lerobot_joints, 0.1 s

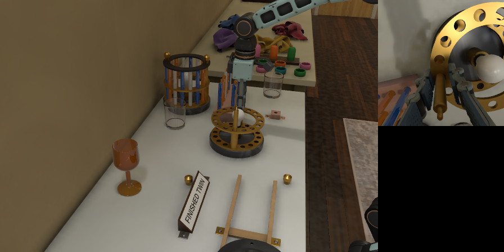R joints -17 54 -4 66 4 60 -12, 640 162 96, 0 0 -100, -41 91 0, 25. Torso joints 322. Base. Camera 98 1124 669, 54 -67 -51, -78 -62 0
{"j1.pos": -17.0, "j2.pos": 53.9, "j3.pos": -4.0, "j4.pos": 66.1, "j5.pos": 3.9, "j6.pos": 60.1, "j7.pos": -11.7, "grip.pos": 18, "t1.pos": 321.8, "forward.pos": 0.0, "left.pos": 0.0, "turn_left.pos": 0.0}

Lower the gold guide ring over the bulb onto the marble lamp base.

{"j1.pos": -16.9, "j2.pos": 53.9, "j3.pos": -3.9, "j4.pos": 66.1, "j5.pos": 3.8, "j6.pos": 60.1, "j7.pos": -12.1, "grip.pos": 29, "t1.pos": 321.8, "forward.pos": 0.0, "left.pos": 0.0, "turn_left.pos": 0.0}
